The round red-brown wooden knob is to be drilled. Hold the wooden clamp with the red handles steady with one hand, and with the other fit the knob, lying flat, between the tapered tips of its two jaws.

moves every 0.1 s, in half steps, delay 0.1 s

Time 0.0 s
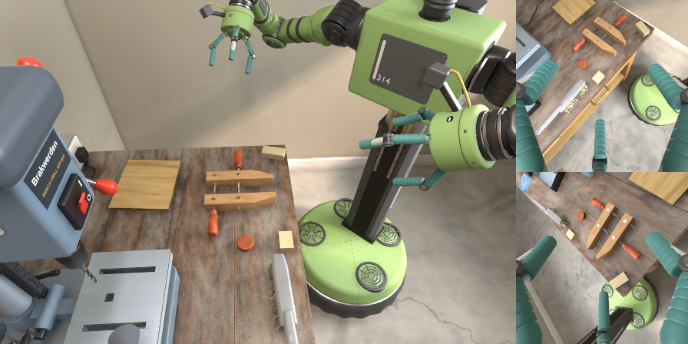C547 R485612453481567428409517539102e521626533 L553591349442564550544473586102e639599330

hold
L498500501
L494498505503502503500
L486496514508504506500
L477492525512506511500e490508501
L466488537519508516500e486514502
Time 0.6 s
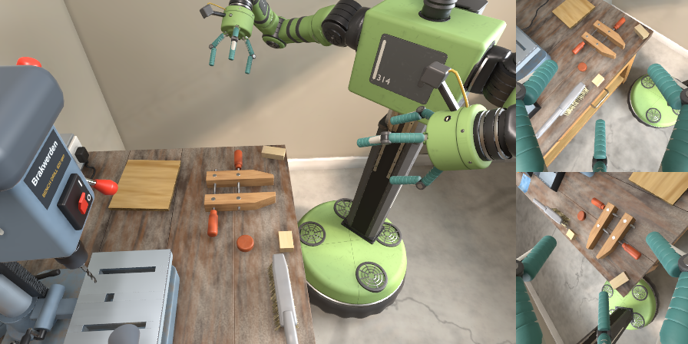C547 R485612453481567428409517539102e521626533 L552590350441562552546472584102e639599330

L458482546525512521500e483514501
L450476555532512525500e477526504
L444468558539510530500e475532505
L438458560544508534500e471532506
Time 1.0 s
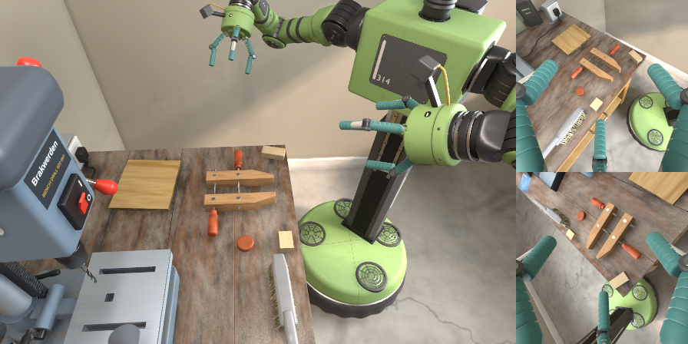C547 R485612453481567428409517539102e521626533 L545587358438546564555466577102e636602330

L434452555552506534500e468538509
L432448549558502535500e465544511
L426446536564496533500e463550515
L423448520570488530500e463554518
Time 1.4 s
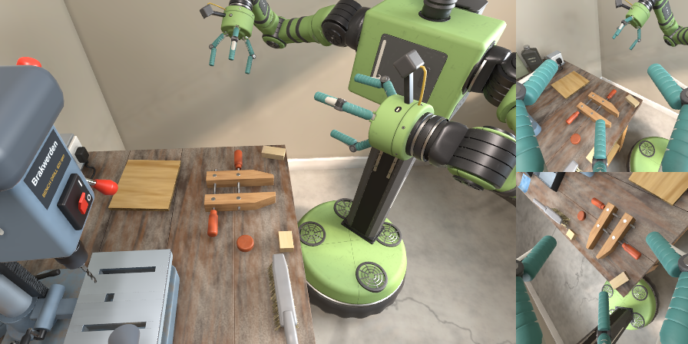C547 R485612453481567428409517539102e521626533 L533579367435511575565457563102e631608331

L419454503575482523500e463556521
L415468483579474517500e464560525
L408488465580468508500e462562529
L404518450581462497500e464566535
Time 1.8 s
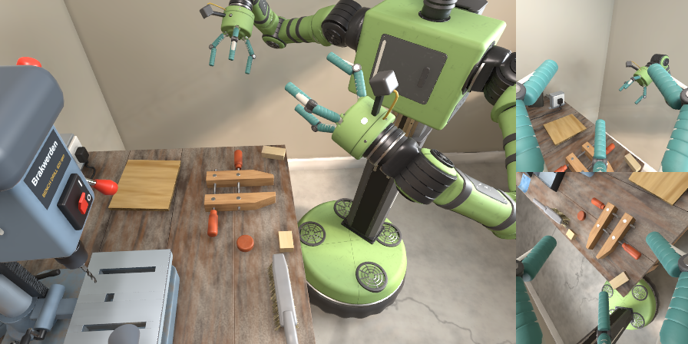C547 R485612453481567428409517539102e521626533 L519571367428471563566441547102e624617335

L399552442579460486500e464566538
L399588439576458473500e468566543
L402624446573458459500
L410658461570460449500e472564550
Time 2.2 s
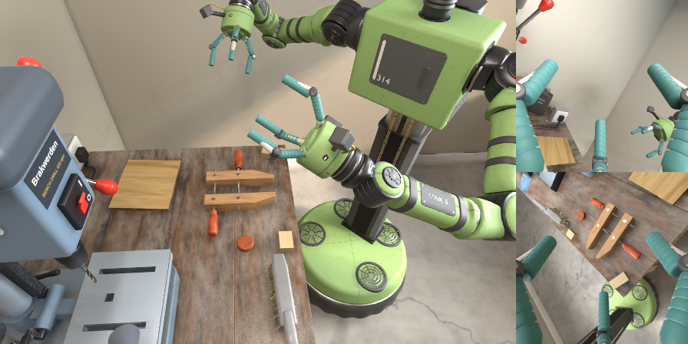C547 R485612453481567428409517539102e521626533 L502581358414457528550418528102e618628341

L422684482562466440500e473562552
L437708509556472432500e477560553
L457712523546478427500e479550549
L477696522532478429500e484536540
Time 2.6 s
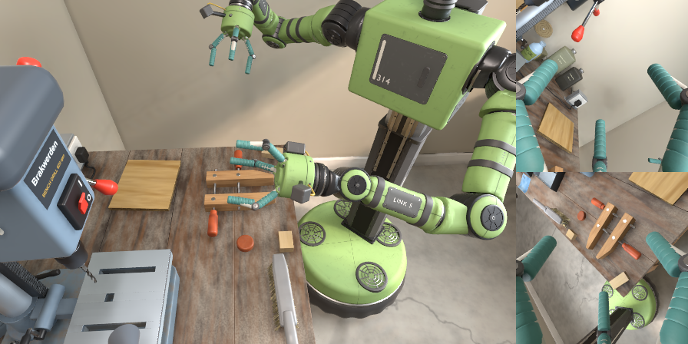C547 R485612452481567428409517539102e521626533 L489612355401485498515401501102e613638349

L496672511517480431500e485522528
L511652507510482434500e487514522
L523638509505486438500e487512519
L530626514504488442500e489510517
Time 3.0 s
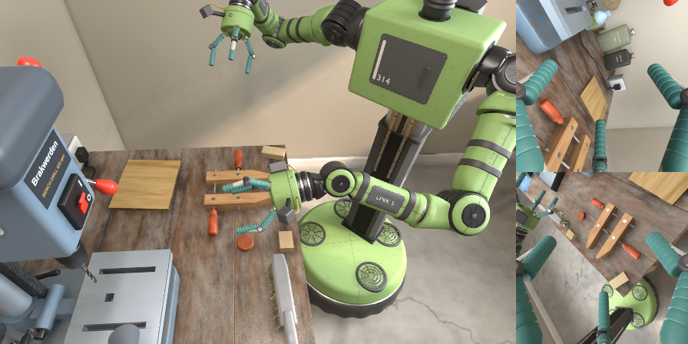C547 R485612453481567428409517539102e521626533 L488641358404525487476404489102e610643355

L535610517502492446500e489508515
L537594519501494452500e489506515
L538580518502496459500e492506512
L534564516502498465500e493506511
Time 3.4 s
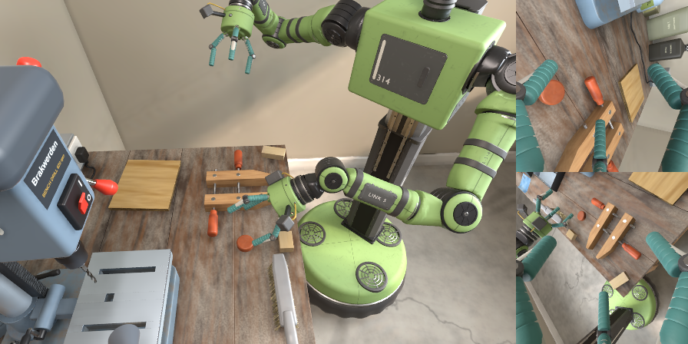C547 R485612453481567428409517539102e521626533 L494660361417553483449415486102e609645358

L527550514502498472500
L519534510500500479500
L514522507
L507510502500500494500
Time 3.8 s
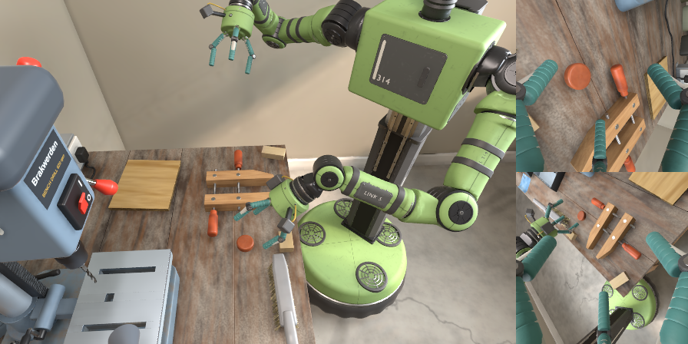C547 R485612453481567428409517539102e521626533 L499668363427566483436425485102e608646360

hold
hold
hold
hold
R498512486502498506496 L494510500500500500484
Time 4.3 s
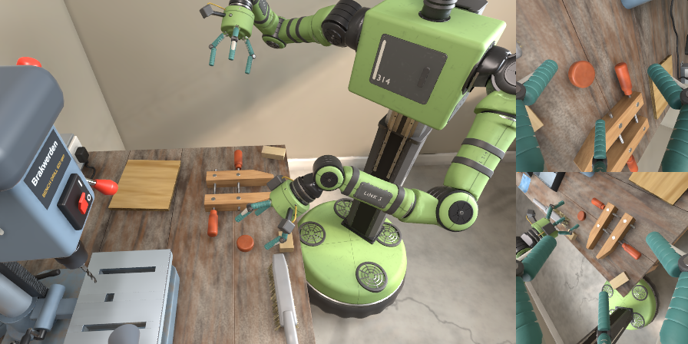C547 R485612453481567428409517539102e521626533 L499669363428567483435426485102e608646360

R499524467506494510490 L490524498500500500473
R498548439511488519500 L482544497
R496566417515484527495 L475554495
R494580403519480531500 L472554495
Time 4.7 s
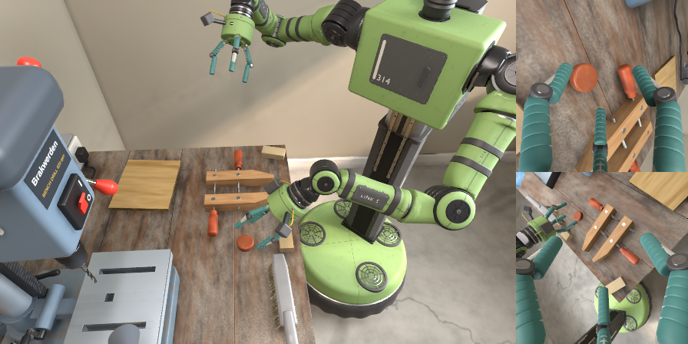C547 R484617446479568430407509536089e520625533 L497673363428567483435426485075e607646361

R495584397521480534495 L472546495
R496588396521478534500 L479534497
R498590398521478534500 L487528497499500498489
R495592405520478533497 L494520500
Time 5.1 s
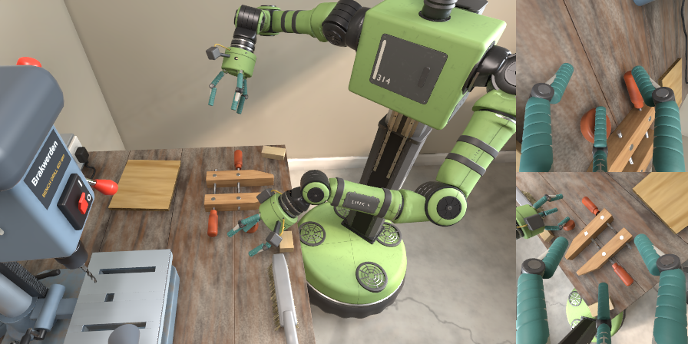C547 R483631429474572436404486524081e512616531 L493680362427567483435425484073e604647364

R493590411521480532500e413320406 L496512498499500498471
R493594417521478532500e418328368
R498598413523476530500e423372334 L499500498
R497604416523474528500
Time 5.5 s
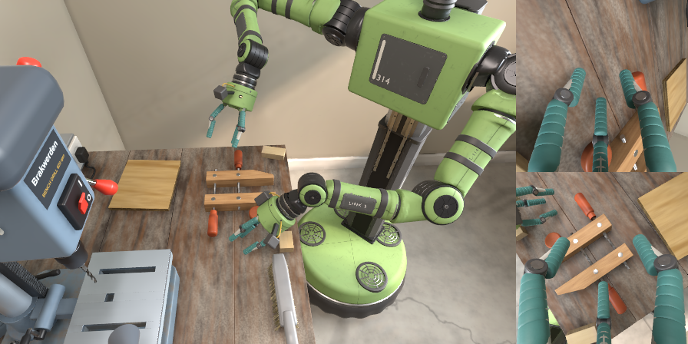C547 R482647414467574442407466509078e498588518 L492682362428567483435426485046e603647364

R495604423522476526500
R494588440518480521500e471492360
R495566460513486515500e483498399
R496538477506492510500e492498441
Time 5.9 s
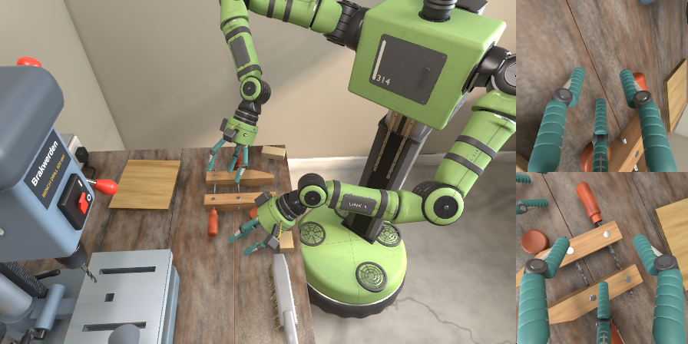C547 R481664402463577447412453492078e489579490 L492682362428567483435426485047e603647364

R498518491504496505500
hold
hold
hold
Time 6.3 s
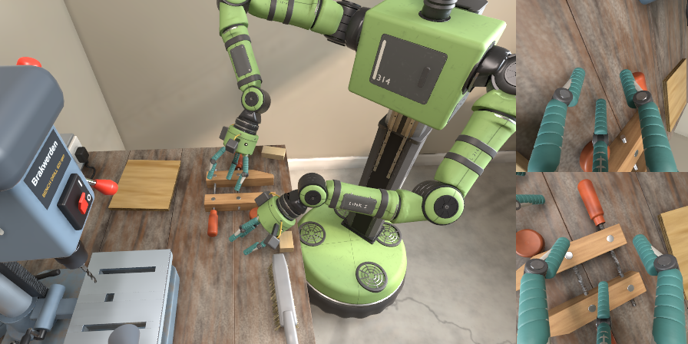C547 R481667400463577448414450488078e488579482 L492682362428567483435426485047e603647364

L503496503500508500503
L506490510500518503510
L513484518500530503500
L516480526500540503507
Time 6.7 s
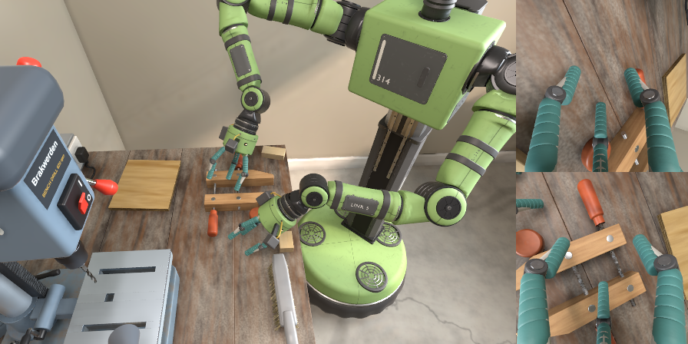C547 R480667400463577448414450488078e488579482 L493681363427567487434425489057e604647363

L520480527501546502500
L522480529501550502507
L523478530501550502500
L523478530501550502503
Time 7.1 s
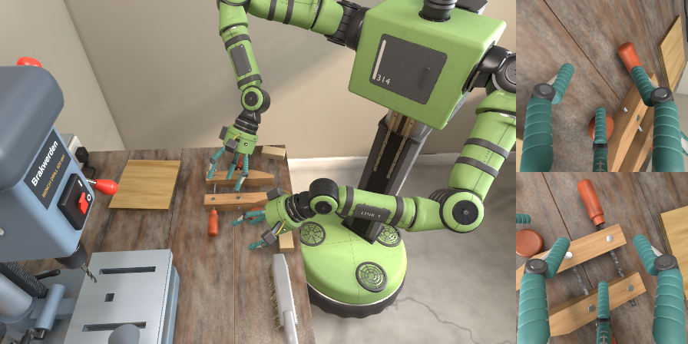C547 R481667400463577448414450488078e488579482 L496678367425566507435425506071e608643356

L521480532501550502500
L523482530501550502500
L524486532501550502500
L524488535501550502500
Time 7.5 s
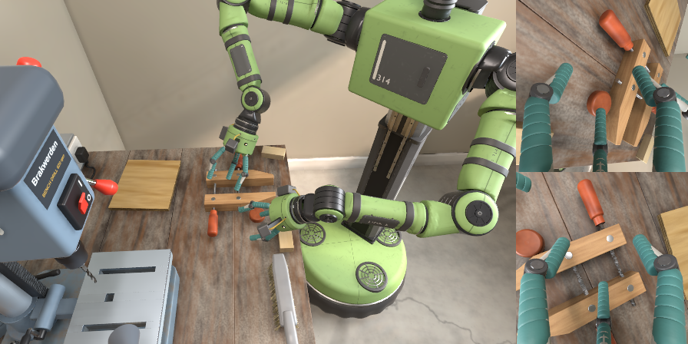C547 R481667400463577448414450488078e488579482 L500674373431565531441424527075e610637350

L520500543500548503500
L514512548500542503500
L503532550501530502500
L490546545500518500500
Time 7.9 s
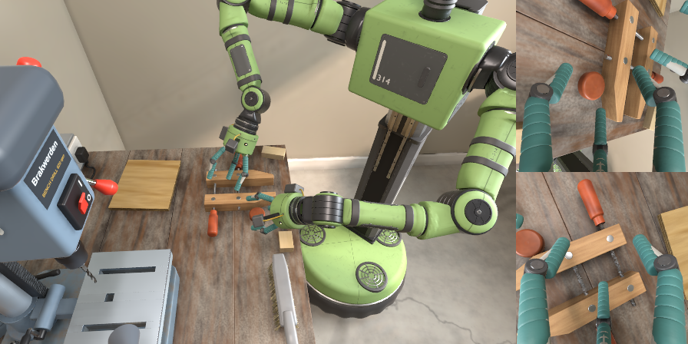C547 R481667400463577448414450488078e488579482 L503675380439564547449423539075e608637351

L483544533
L485532520500502500490
L492518509
L495508504500500500473
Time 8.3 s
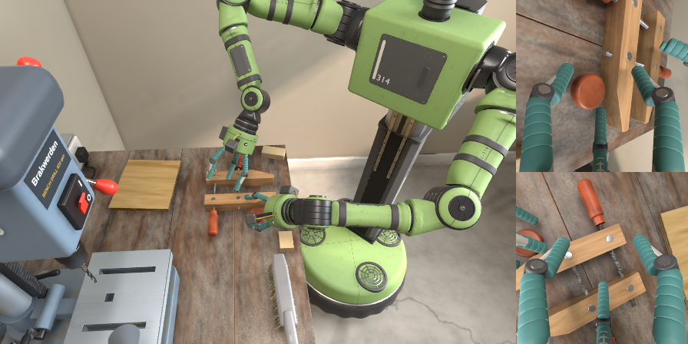C547 R480667400463577448414450488078e488579482 L501682385442564550452423542067e604639355

hold
L497502500
hold
hold
hold
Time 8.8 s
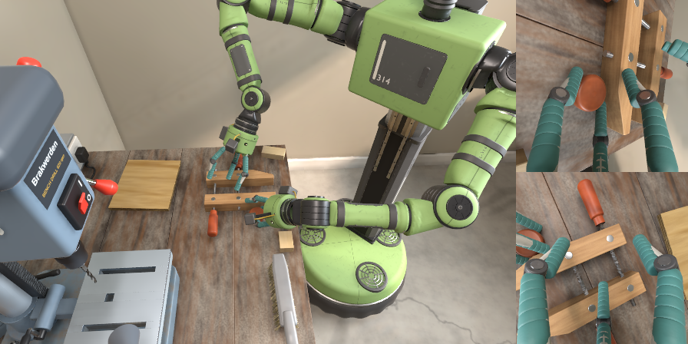C547 R481667400463577448414450488078e488579482 L500682385442564550452423542052e603639356

R496512495500498497500 L504484502500494500460
R489526491502496493500 L511468501500490500500
R485544482504494486500 L522450508500478500500
R482554476507492484500e501496445 L530444514500468500500
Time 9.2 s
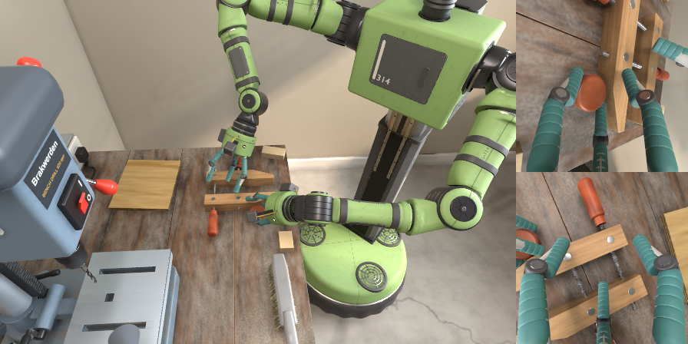C547 R479670399465578448413452487078e488579481 L501679385440564548450423540051e605639355

R482554476504494486500e505488425 L539446527500460500500
R485546479504496492500e510480416 L544454536502456499500e547522494
R490534485e512484430 L546466545502456499500
R494522490502500499487e510488447 L546476548503454500500
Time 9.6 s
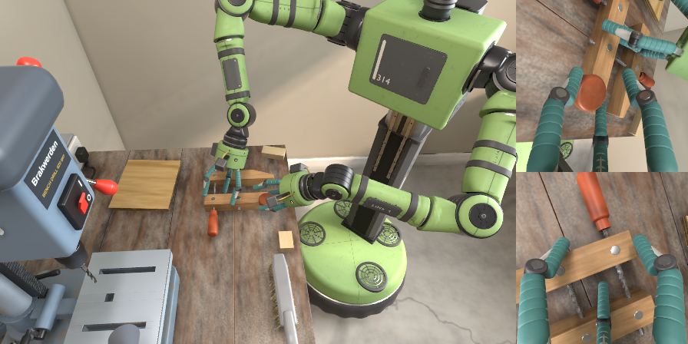C547 R476679395473582449410460483078e489577467 L509670391430565530441424526051e615642351

R496512495500500500500e507492471 L544486552501454502500
R497508497500500500474e504494483 L542496553501454502500
R499504498 L537510553500454500500
L531524550500454500500
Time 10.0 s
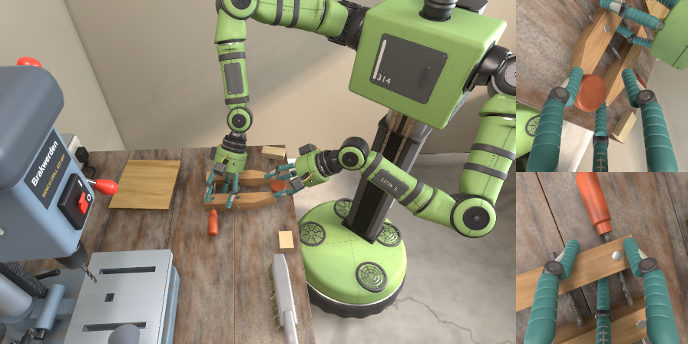C547 R476680394473582449410460483057e490576463 L516668399425564514437423512051e618649357

L516542541500464500500
R497504500499500498494 L503554529500474500500
L492558515500486500500
L487554506
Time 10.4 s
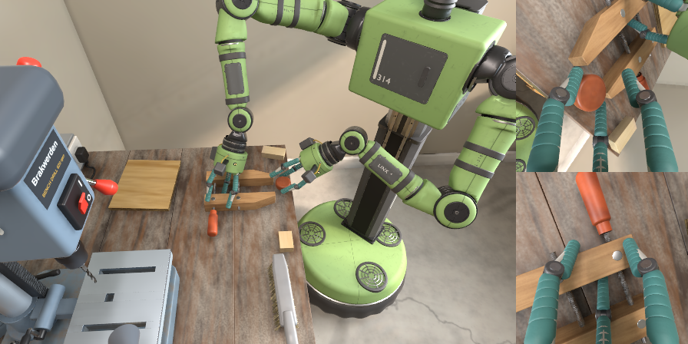C547 R476680394473582450410459483056e491576462 L519675406423564498436423498051e618658369

L486538502
L489524499
L492512499
L496508498499500498513
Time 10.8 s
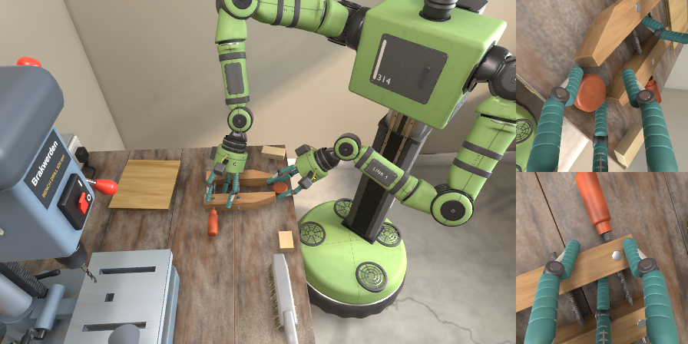C547 R476680394473582450410460483056e491575462 L517681406423564497436423497051e619660372

L497504500
L499500498
L498498501500500500500
hold
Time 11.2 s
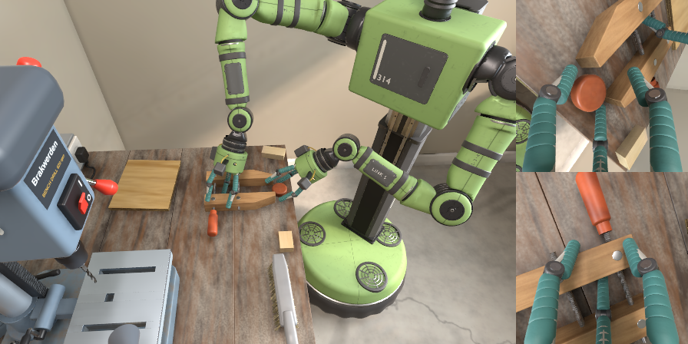C547 R476680394473582450410460483056e491576462 L517682406424564496436424498064e619660373

hold
L499502498
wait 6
L496502498
hold
hold
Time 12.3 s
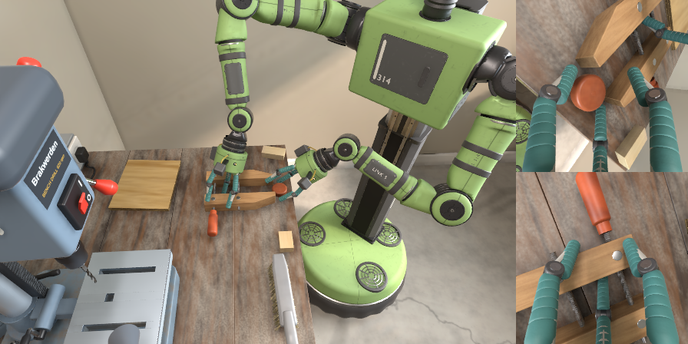C547 R476680394473582450410460483056e491576462 L517682406424564497436423498064e619660372

hold
hold
L510498502502500499500
L524498503502502496490
L545504504500502494500
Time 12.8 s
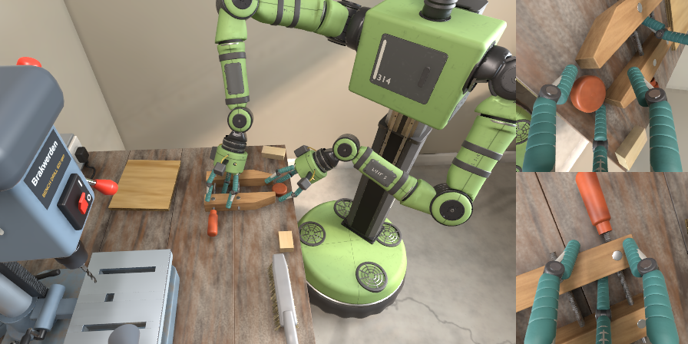C547 R476680394473582450410460483056e491576462 L517682406424564497436423497064e619660372

L554510502500500494500
L542510504
L521506500500500497500
hold
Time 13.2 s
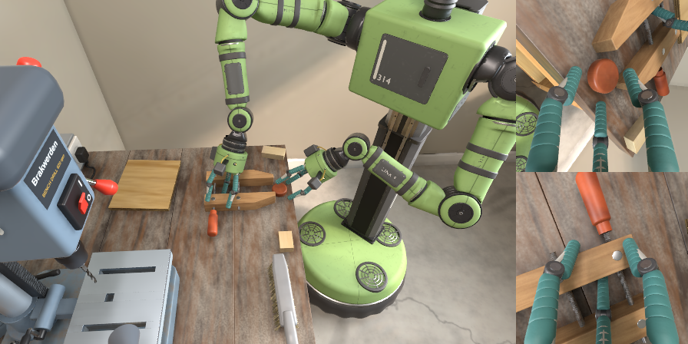C547 R476680394473582450410460483056e491576462 L525682407425566497434425497054e624661371

L500502500499500498468
L500502500500500500500
L498502501
hold
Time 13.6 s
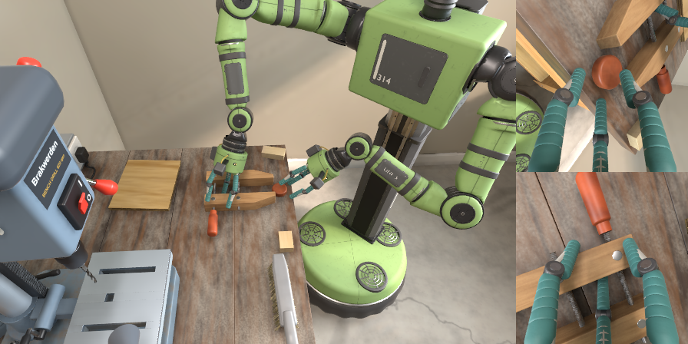C547 R476680394473582450410460483056e491575462 L526683407426567497433426498035e625661371

L494500500
L486500499
L472500498
L456502498
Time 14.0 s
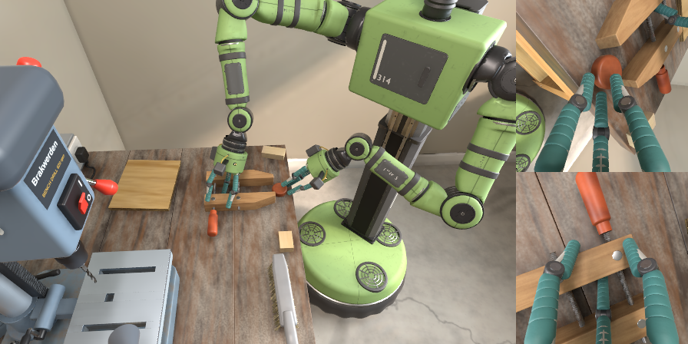C547 R476680394473582450410460483056e491575462 L525683407425566497434425498022e624661371

L446502498
L443500498
L445500497
L455500496
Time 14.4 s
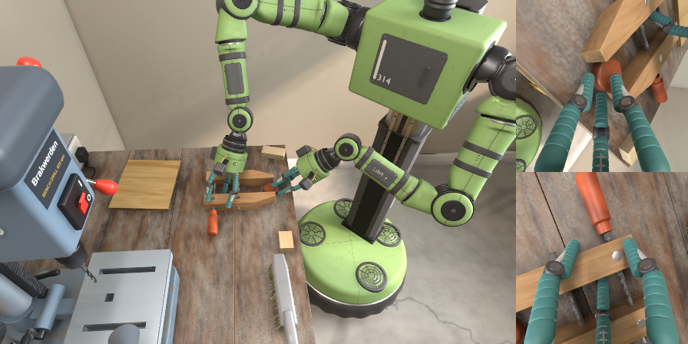C547 R476680394473582450410460483056e491575462 L517683407425567497434425498022e618660372

L465500498
L479500500
hold
hold
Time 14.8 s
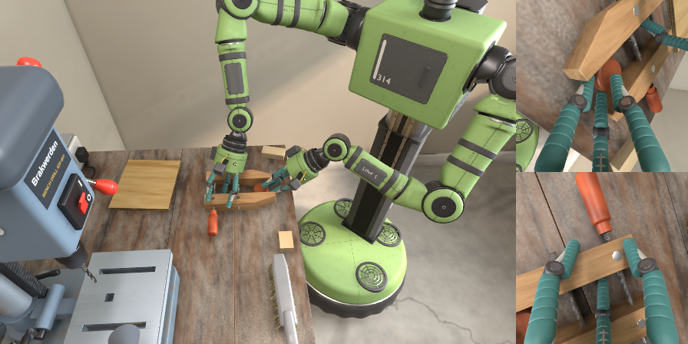C547 R476680394473582450410460483056e491575462 L511683406425567497433425498022e613658374

hold
L507488499
R497504500497498500522 L517472499
L529448497
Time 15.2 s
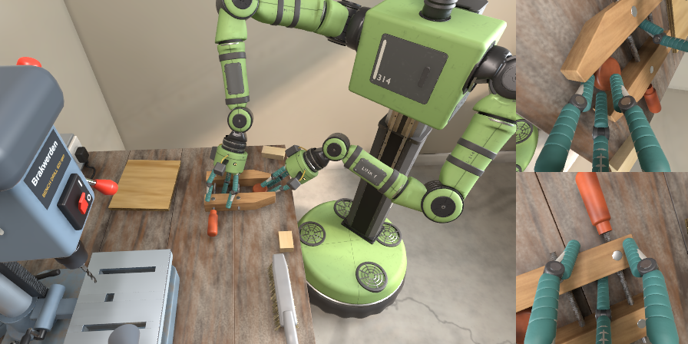C547 R476680394473582450410460483056e491575462 L511682406425567497434425498022e613658373

L534434490
L521430469
R503498503 L502440443500500500516
R505482512e500488518 L476454413
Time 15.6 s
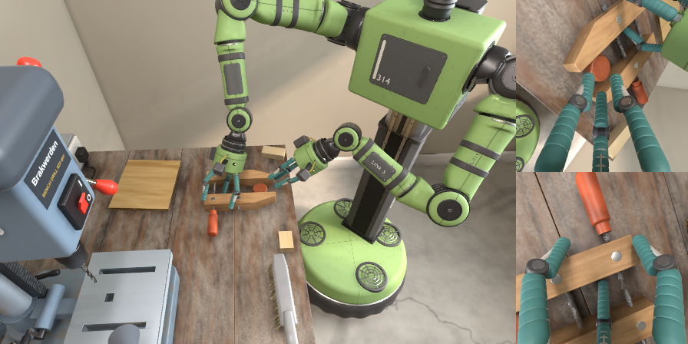C547 R476680394473582449410460483077e490576463 L516671404425566497434425498022e614657370

R508460522e502470540 L458468397500500497537
R510430543e505454574 L449474389
R513410565500500500507e512444602 L445476392500500500537
R511404585e520442627 L445474392
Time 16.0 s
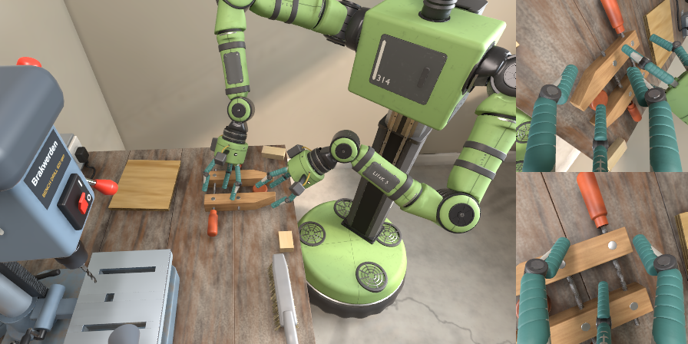C547 R477673399473581449410459483078e490573469 L509665386426567498433426497066e612650361

R507410596502500499511e533438626 L447474396498500501516
R502420605e548434619 L452474409
R496432608502500499512e559430602 L462480430
R494448599e560436578 L478488458
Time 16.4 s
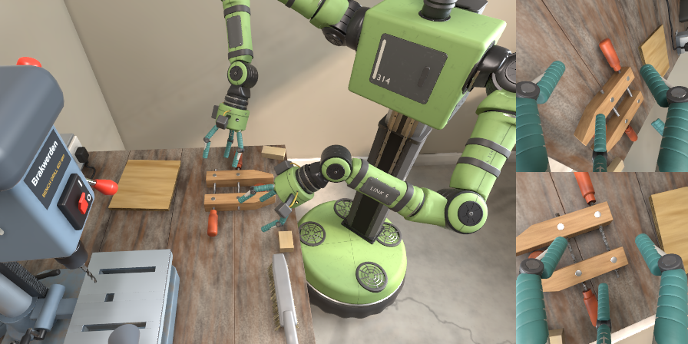C547 R478658415473582449410460483089e495562490 L500661369426567497433426498090e609642355

R492462580e551448554 L490494482
R494478549e533468527
Re516482510
R498500507
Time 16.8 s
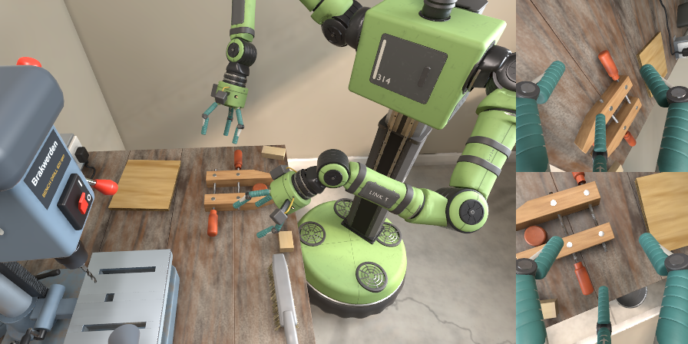C547 R477651427473582449410460483090e504553502 L498660366426567497433426498090e607640354

hold
R498502501
hold
hold
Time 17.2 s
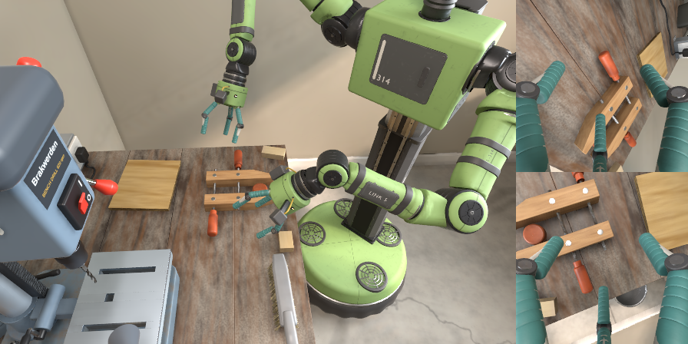C547 R477651428473582449410460483090e504553502 L498660366426567497433426498090e607640354

hold
L503500500
hold
hold
hold
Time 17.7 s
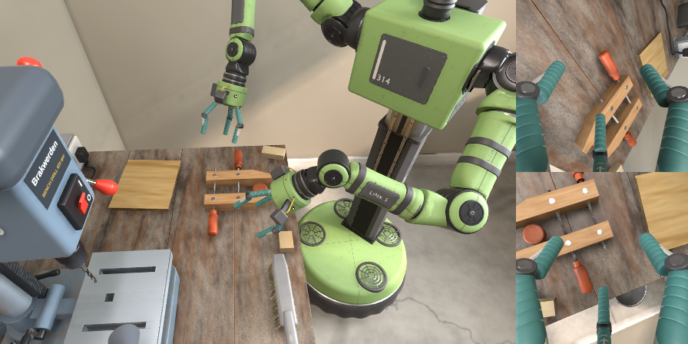C547 R477651428473582449410460483090e504553502 L499660366426567497433426498090e607640354

hold
hold
hold
hold
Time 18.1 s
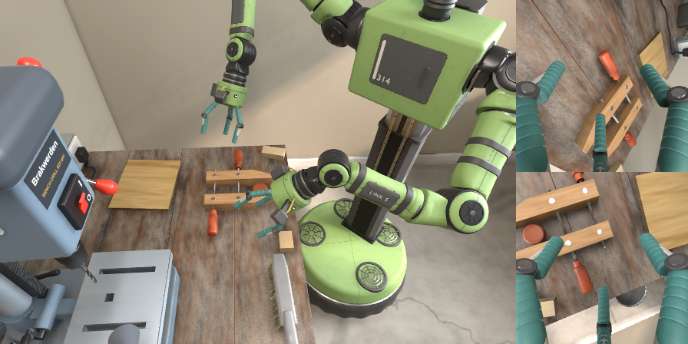C547 R477651428473582449410460483090e504553502 L499660366426567497433426498090e607640354

hold
hold
hold
